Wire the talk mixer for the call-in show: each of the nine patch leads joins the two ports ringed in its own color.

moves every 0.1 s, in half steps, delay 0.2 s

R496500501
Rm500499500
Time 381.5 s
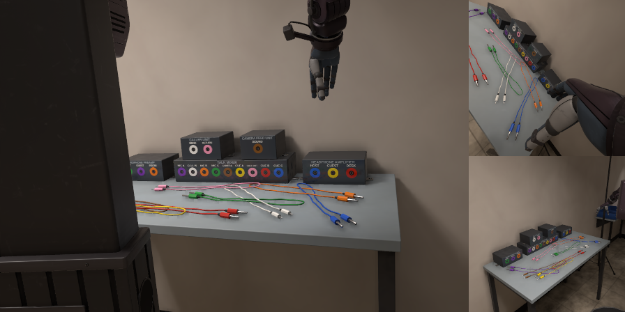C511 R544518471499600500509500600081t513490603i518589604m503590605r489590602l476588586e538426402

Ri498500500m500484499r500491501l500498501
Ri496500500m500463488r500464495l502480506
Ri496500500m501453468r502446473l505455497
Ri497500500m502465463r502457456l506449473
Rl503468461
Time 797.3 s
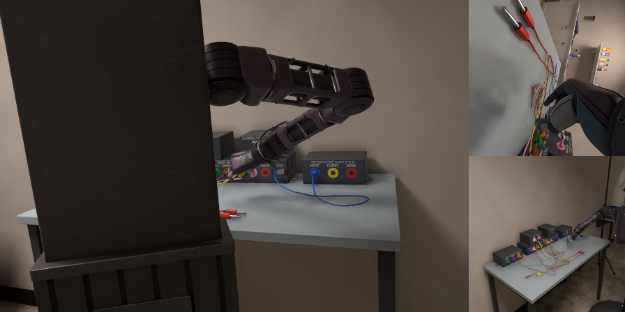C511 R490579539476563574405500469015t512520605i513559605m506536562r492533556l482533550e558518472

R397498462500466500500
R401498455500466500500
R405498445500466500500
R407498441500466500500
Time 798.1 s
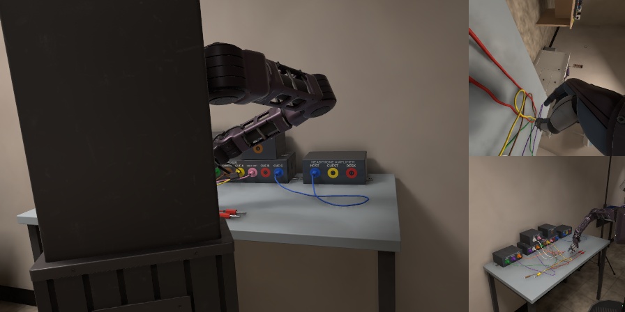C511 R448579519444563555430501428015t512520605i513559605m506536562r492533556l482533550e540519493

R407498439500466500500
R407500439499466498500
R407498439499466498500
R406498440500466500500
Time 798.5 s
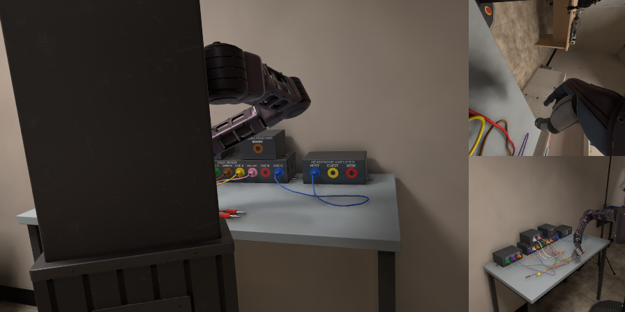C511 R429578507433563540450501414015t512520605i513559605m506536562r492533556l482533550e525520503

R407498439500468500500
R406498437498468501500
R412498438500468500500
R421498442500470500500
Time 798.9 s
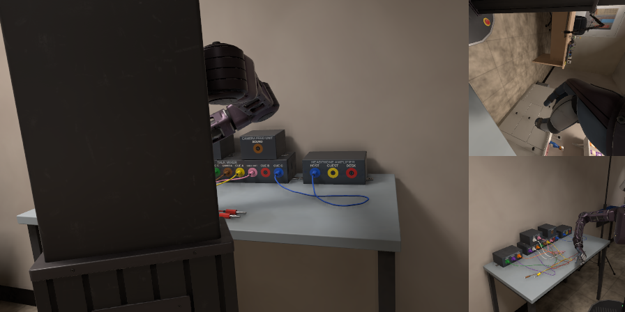C511 R407578492425563520474500403015t512520605i513559605m506536562r492533556l482533550e505522509

R441498453500476500500
R460498469500484500500
R482500483
hold
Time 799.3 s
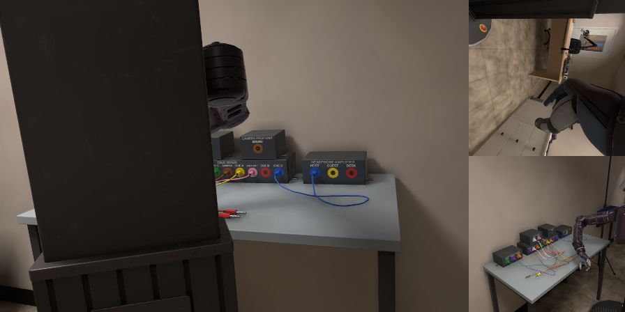C511 R395578482423563507491500400015t512520605i513559605m506536562r492533556l482533550e490525509

R499500498
hold
hold
B503501499
B510505495
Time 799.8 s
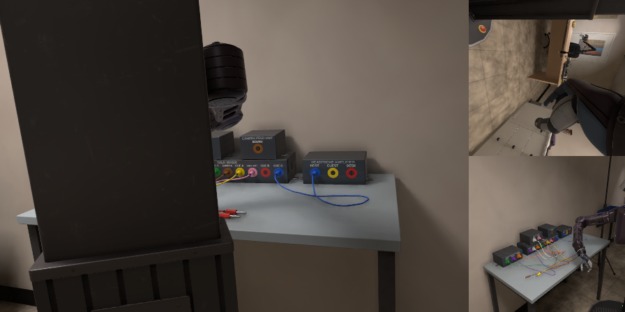C511 R394578482423563506492500400015t512520605i513559605m506536562r492533556l482533550e489525509

B521510488
B532514482
B542518477
B550522474
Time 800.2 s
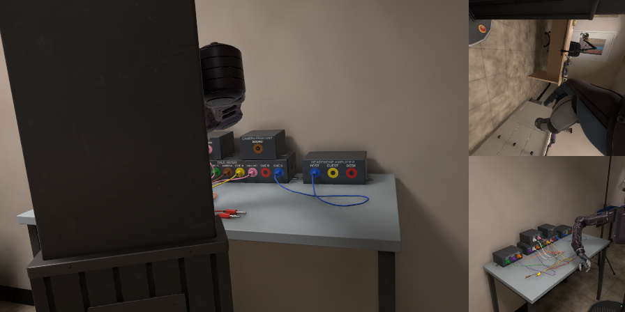C511 R392578488423563509490501401015t512520605i513559605m506536562r492533556l482533550e487525515

B556524470
B559525468
B560525468
B559526468
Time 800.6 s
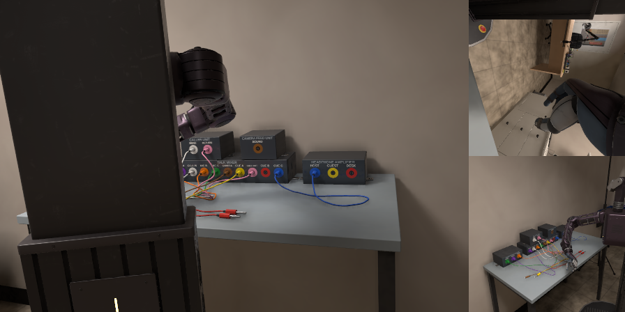C511 R386578514424563515482501402015t512520605i513559605m506536562r492533556l482533550e483525534

B555524470
B550521473
B543518477
B534515482
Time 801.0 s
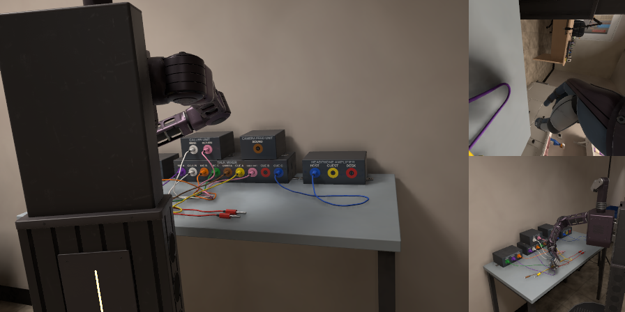C511 R381578546426563522472500404015t512520605i513559605m506536562r492533556l482533550e480525553

B524511487
B513506493
hold
hold
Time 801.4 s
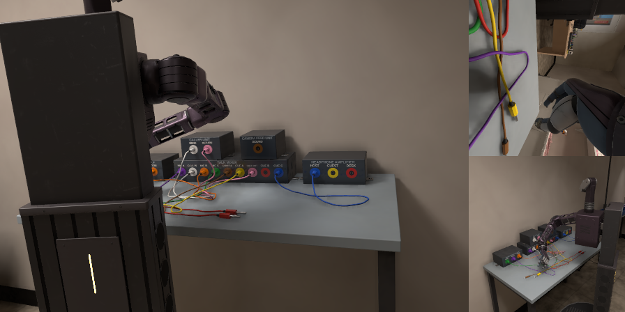C511 R381578559427563525468500405015t512520605i513559605m506536562r492533556l482533550e480525562

hold
hold
hold
R496512499
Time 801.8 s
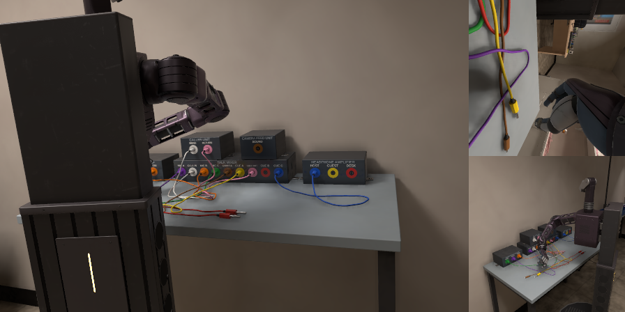C511 R381578559427563525468501405015t512520605i513559605m506536562r492533556l482533550e480525562

R493526499
R490546499500502500500
R489558500
R490556499
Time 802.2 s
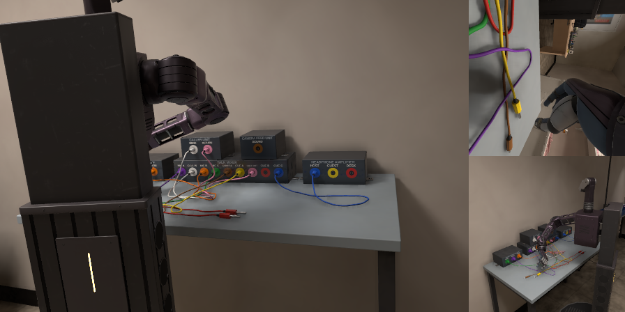C511 R380581559427563526467500405015t512520605i513559605m506536562r492533556l482533550e478529561

R493546499
R496530499
R499518499
hold
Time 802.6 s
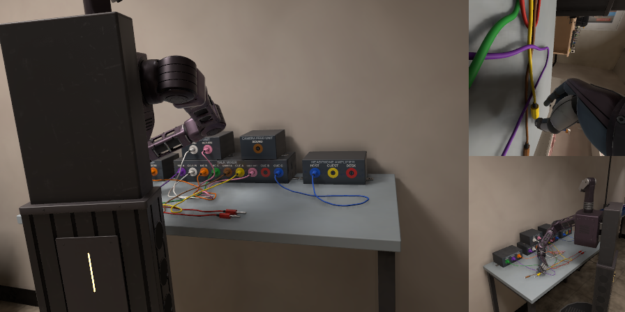C511 R378593559427563526467500406015t512520605i513559605m506536562r492533556l482533550e476537558

hold
R499500499
Rt501511500i501489500
Rt501506499i501495499r500500499l501500499
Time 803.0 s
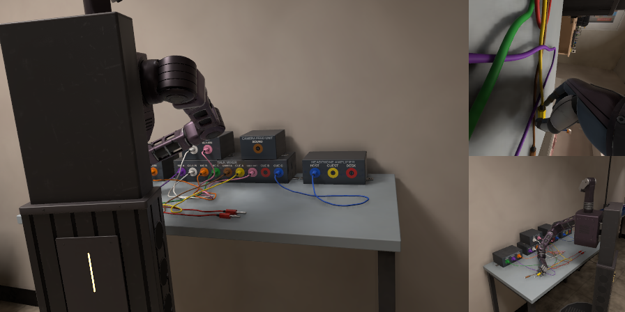C511 R378594559427563526467500406015t512520605i513559605m506536562r492533556l482533550e475537558

Rt500504500i500496500r500501500l501500500
Rt500502500i500497500
Rt501510497i501489497m500500499r500500499l500500499
Rt502519493i503481493m500500497r500500497l500500498
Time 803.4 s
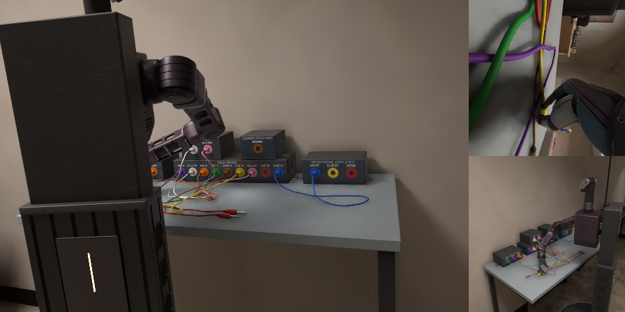C511 R378594559427563526467500406006t513526604i513553605m506537562r492534555l482533550e475537558

Rt502523490i504478490
Rm500500497r500500498l501500498
R499498499m500500497r500500498l501500498
R499492499r500500498
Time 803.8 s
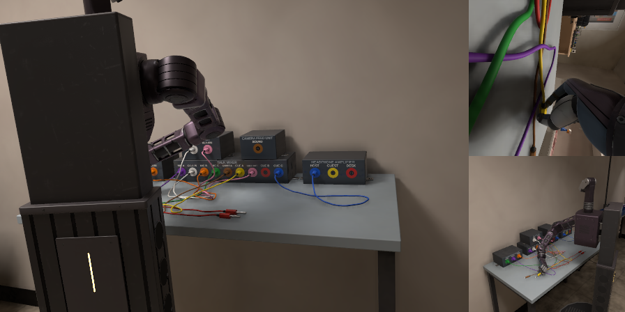C511 R378594559427563526467500406002t513529604i513550605m506537559r492534553l482533548e475537558

R499482499i503478490m500500497r500500498l500500498
R500468500
R500462500m500500498r500500498l500500498
R499466499m500500498r500500498
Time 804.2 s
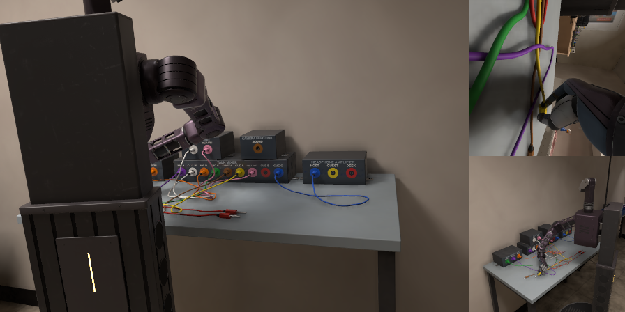C511 R378591559427563526467500406002t513529604i515550605m506537556r492534551l483533546e476535559

R499478499
hold
R499496499t504520492m500501499r499501499l500501499
hold
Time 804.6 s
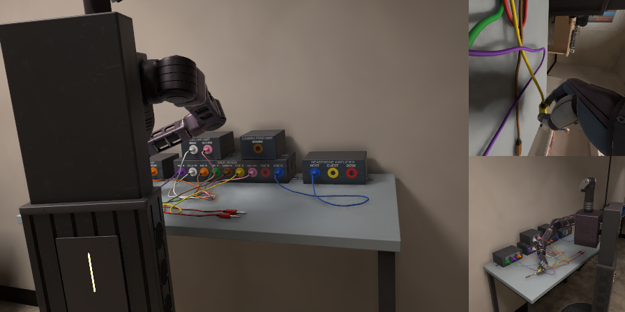C511 R379585559427563526467500406002t512529604i515551605m506537554r492534549l483533544e477531561

R499500499
hold
hold
Rt504521491r500501499l500501499
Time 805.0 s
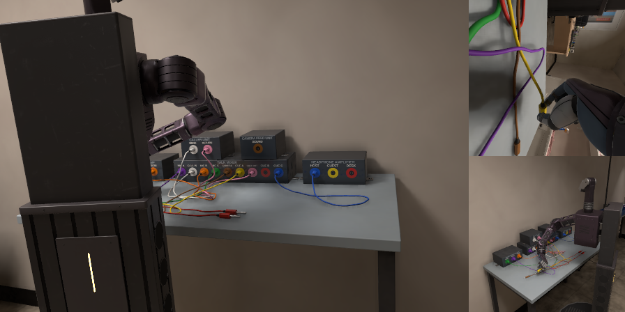C511 R378585559427563526467500406002t513529604i515550605m506538553r491534548l482534544e477531561

R499502499
hold
R499500499
hold
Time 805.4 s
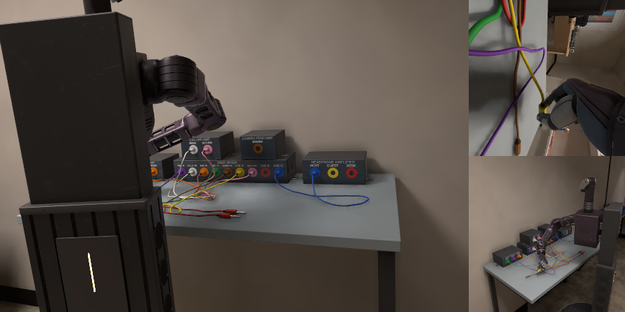C511 R378585559427563526467500406002t514529604i515550605m506538553r492535547l482535543e477531561

hold
R510494495
R524486492500502500500
R548476487500504500500
R566468482500506500500
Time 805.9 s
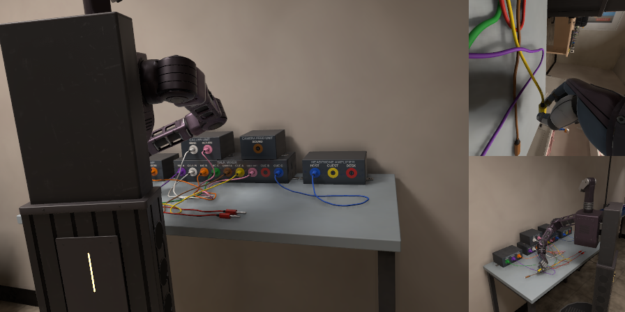C511 R382584559427563527466500406002t514529604i515550605m506538553r492535547l482535543e479530561

R581472477500508500500
R587480474500512500500
R589486474499514499500
R589490474499516499500
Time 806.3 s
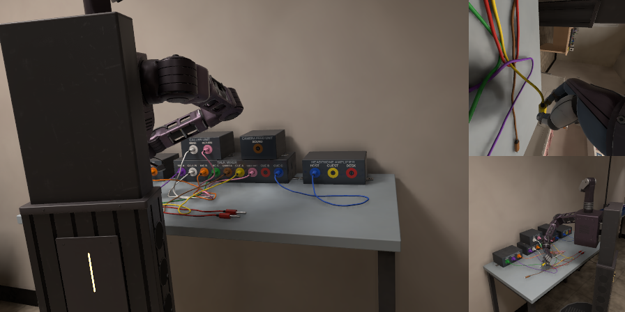C511 R399578554429563532459500409002t514529604i515550605m506538553r492535547l482535543e495522558

R591492472500516500500
R591492472500516500500
R589492474500516500500
R589492474500518500500
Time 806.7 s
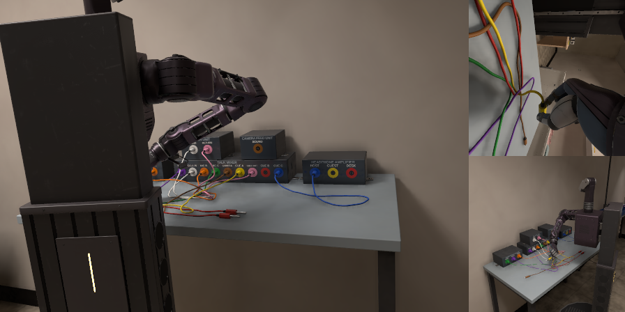C511 R416577550433563539450500413002t514529604i515550605m506538553r492535547l482535543e513517547

R589492474500522500500t504521491r500501500
R588492472499526499500
R588492472499528499500
R588492472500530500500
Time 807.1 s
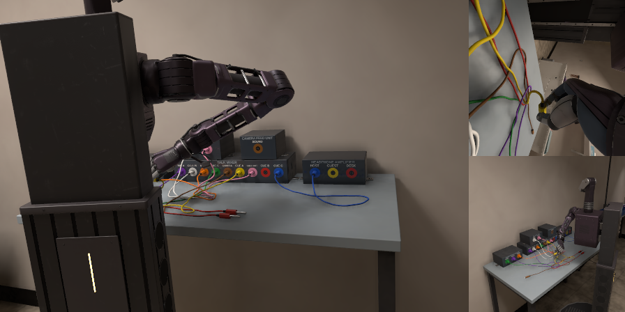C511 R435575545440563549437500422002t514529604i515550605m506538553r492536547l482535543e530513528

R589492474500530500500
R588492475500532500500
R587492474499532499500
R587492474499532499500
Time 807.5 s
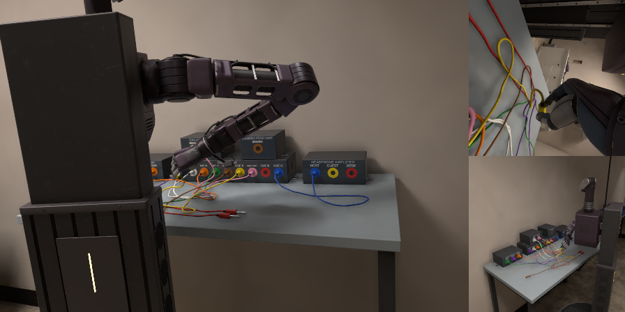C511 R456573539453563562420500440003t515529604i515550605m506538553r492536547l482535543e540510499

R584492477500534500500
R583492478500538500500
R581492477500540500500e471480378
R580492478500540500500e462486381
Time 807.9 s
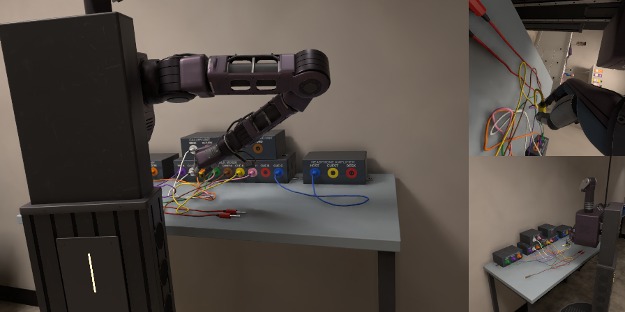C511 R472572535468563571409499459002t516529604i515550605m506538553r492536547l482535543e539504472

R577492478500540500500e455490396
R578492480499540499500e452490404
R578494480499540499500e451492420
R577492481500540500500e450496427
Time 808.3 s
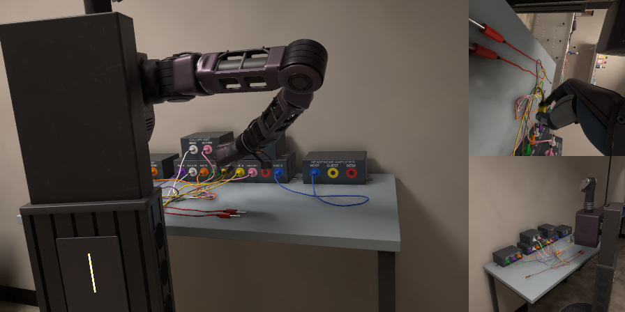C511 R490570530489563577401499486002t516529604i515550605m506538553r492536547l482535543e531501450

R576492480500540500500
R574492481500540500500
R569492484500540500500
R560492488500536500500t500520492
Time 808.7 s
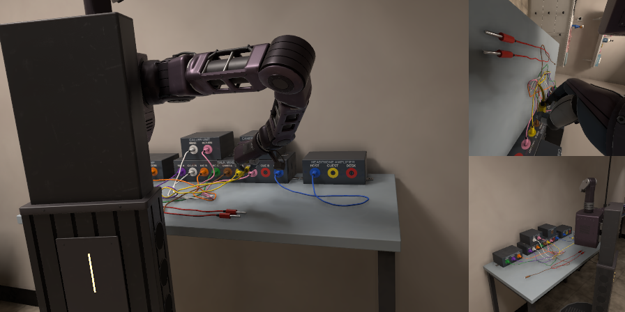C511 R506568526511563577401499515002t516529604i515550605m506538553r492536547l482535543e521500437

R544494491500528497500
R527496495500518497500
R513498498
hold
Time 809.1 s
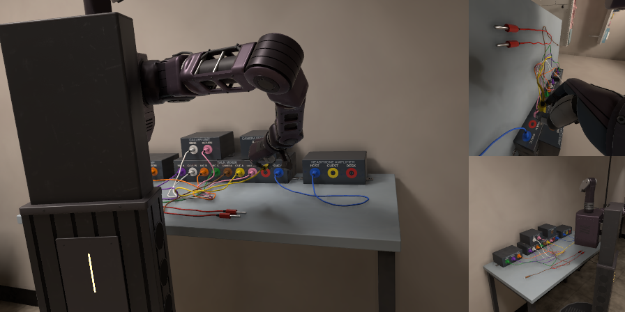C511 R517567523526563573406500534002t516529604i515550605m506538553r492536547l482535543e516500432

hold
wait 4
R499498504
R497498506
hold
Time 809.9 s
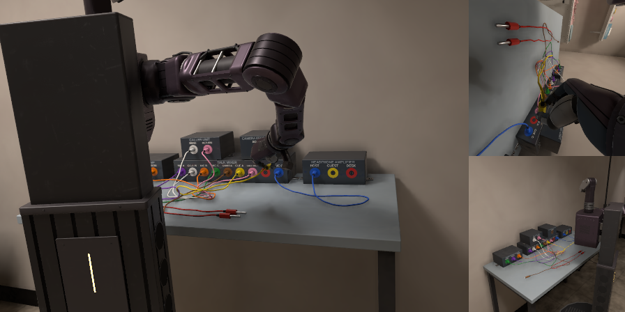C511 R518567523527563573406500535003t516529604i515550605m506538553r492536547l482535543e515500432

hold
hold
R497500486
R494502468
R489506438t499520492i503478489
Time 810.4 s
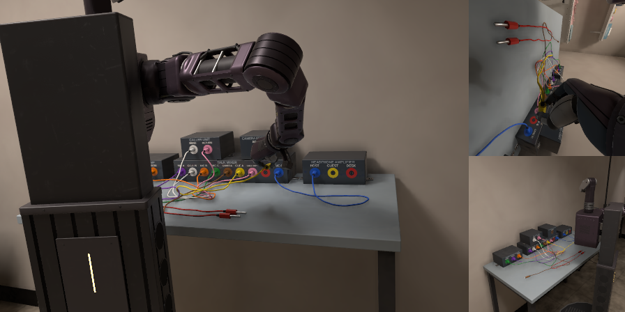C511 R517567523527563573406500535003t516529604i515550605m506538553r492536547l482535543e515500431

R485508416500498500500e445472460
R483508400e461438480
R487508399500498500500e483418501
R499510412501498499500e498440511
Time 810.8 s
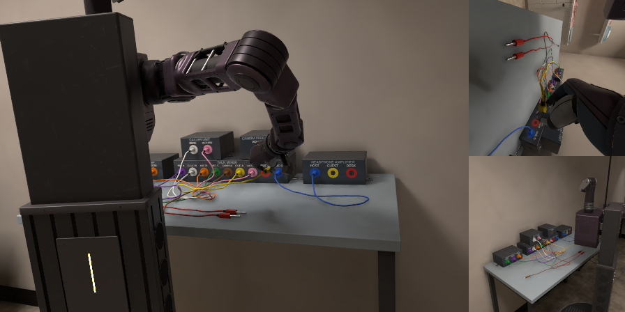C511 R515568506526563573406499535002t516529604i513550605m506538553r492536547l482535543e505493425

R513514430501496499500e508468512
R540518469e534494525
R567524504e561510543
R586526533499496499500t497520492e571526549
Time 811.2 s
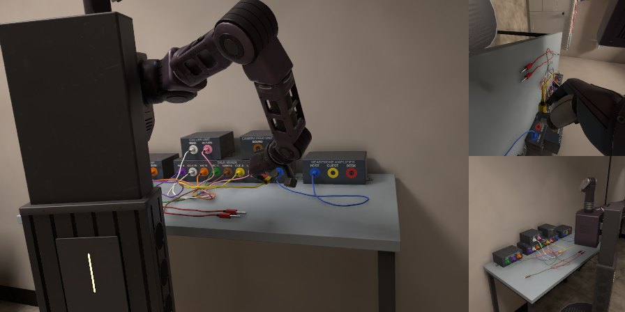C511 R518571492526562574406499533002t516529604i513550605m506538553r492536547l482535543e507485427

R592526544e566538550
R590524553501498499500e562540554
R582520562501498499500e556542554
R571514576e552536559
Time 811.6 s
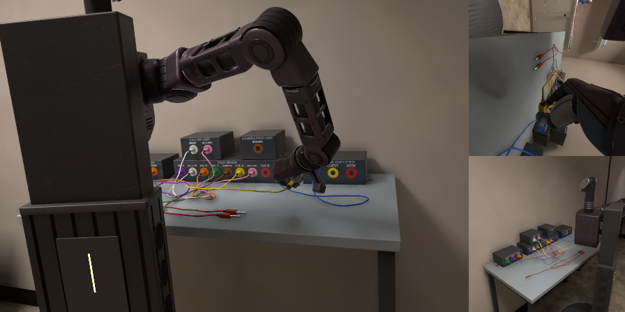C511 R534576498524562575405499531002t515529604i513550605m506538553r492536547l482535543e521492438

R562510587
R555508594500498500500
R554506595501498499500
R552504597
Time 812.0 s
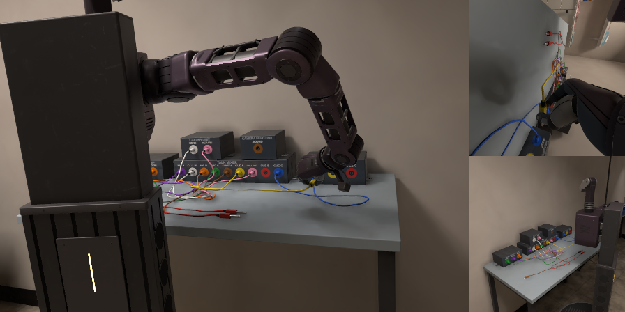C511 R549579514523561575405499530002t514529604i513550605m506538553r492536547l482535543e531499451

R552504597
R551506596500498497500
R548508590
R539514573500498500500
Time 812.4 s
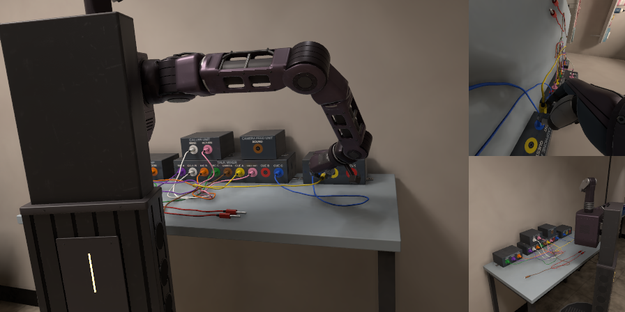C511 R560580534523561576404499529003t513529604i513550605m506538553r492536547l482535543e538505469

R526522554
R514520532501500499500
R505516515
R499508504
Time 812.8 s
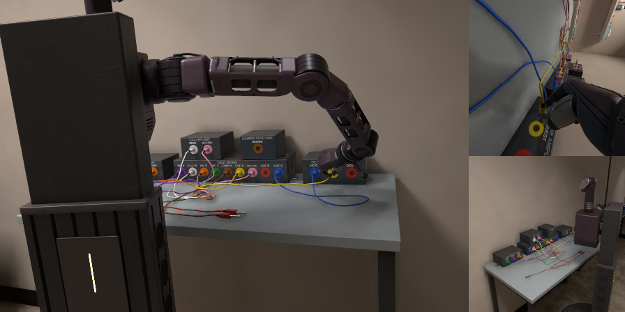C511 R567584548521561577404499527003t512528604i513550605m506538553r492536547l482535543e541509486

hold
hold
hold
hold
